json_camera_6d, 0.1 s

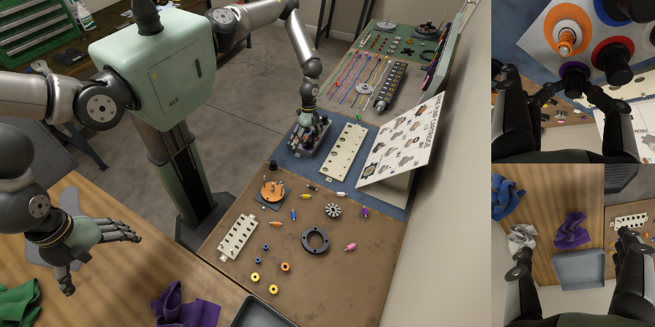R -307 203 532, 6 62 79, 62 -64 46, 126, tips 0 -75 145, 23 74 147, 0 74 147, -23 74 147. L 283 -97 1125, 12 84 52, 96 -23 15, 21, tips 0 21 145, 23 -87 141, 0 -17 146, -23 -83 144. Base. Camera 1789, -6 -62 -78
{"right": {"position": [-0.307, 0.203, 0.532], "rotation": [-0.785, -0.458, 0.417, 0.617, -0.640, 0.457], "gripper": 0.126, "thumb": [0.000, -0.075, 0.145], "index": [0.023, 0.074, 0.147], "middle": [0.000, 0.074, 0.147], "ring": [-0.023, 0.074, 0.147]}, "left": {"position": [0.283, -0.097, 1.125], "rotation": [-0.251, -0.481, 0.840, 0.960, -0.234, 0.153], "gripper": 0.021, "thumb": [0.000, 0.021, 0.145], "index": [0.023, -0.087, 0.141], "middle": [0.000, -0.017, 0.146], "ring": [-0.023, -0.083, 0.144]}, "base": [0.000, 0.000, 0.000]}

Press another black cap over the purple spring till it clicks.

{"right": {"position": [-0.307, 0.202, 0.533], "rotation": [-0.785, -0.458, 0.418, 0.617, -0.641, 0.457], "gripper": 0.126, "thumb": [0.000, -0.075, 0.145], "index": [0.023, 0.074, 0.147], "middle": [0.000, 0.074, 0.147], "ring": [-0.023, 0.074, 0.147]}, "left": {"position": [0.282, -0.105, 1.115], "rotation": [-0.252, -0.482, 0.839, 0.960, -0.234, 0.154], "gripper": 0.006, "thumb": [0.000, 0.015, 0.144], "index": [0.023, -0.088, 0.140], "middle": [0.000, -0.008, 0.143], "ring": [-0.023, -0.087, 0.141]}, "base": [0.000, 0.000, 0.000]}
